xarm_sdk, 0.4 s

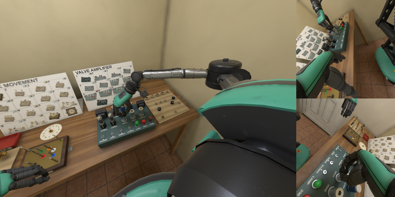R 425 -155 159, 0 -1 -100, 16 99 -1, 17, tips 15 32 124, 23 63 124, 6 64 125, -10 42 56, -22 42 51. L 316 243 163, 0 0 -100, -26 97 0, 96, tips 15 12 123, 21 -106 124, 4 -106 125, -13 -107 122, -28 -104 102. Base. Head -37 42. Camera 74 -50 588, 58 -45 -68, -60 -80 1
right.set_servo_cartesian([425.5, -155.1, 159.0, -179.5, 0.3, 170.8])
right.set_gripper_position(149)
right.move_thumb(14.9, 31.6, 123.7)
right.move_index(23.2, 63.2, 124.5)
right.move_middle(6.2, 63.8, 124.7)
right.move_ring(-9.8, 42.1, 56.2)
right.move_little(-21.8, 41.8, 51.2)
left.set_servo_cartesian([315.7, 242.5, 162.8, -180.0, -0.1, -165.1])
left.set_gripper_position(850)
left.move_thumb(15.1, 12.0, 123.1)
left.move_index(21.1, -105.7, 124.2)
left.move_middle(4.0, -106.2, 125.3)
left.move_ring(-12.5, -106.9, 121.5)
left.move_little(-28.1, -104.4, 102.2)
base.move(0.0, 0.0, 0.0)
head.move(-36.9, 42.0)

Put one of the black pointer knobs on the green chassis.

right.set_servo_cartesian([427.4, -59.6, 160.5, -179.4, 0.1, 206.1])
right.set_gripper_position(18)
right.move_thumb(17.2, 55.8, 114.6)
right.move_index(21.7, 51.8, 120.9)
right.move_middle(5.8, 51.2, 119.1)
right.move_ring(-10.6, 41.9, 56.4)
right.move_little(-21.3, 41.5, 51.6)
left.set_servo_cartesian([315.8, 242.7, 162.7, -179.9, -0.1, -165.1])
base.move(-0.1, 0.0, 0.0)
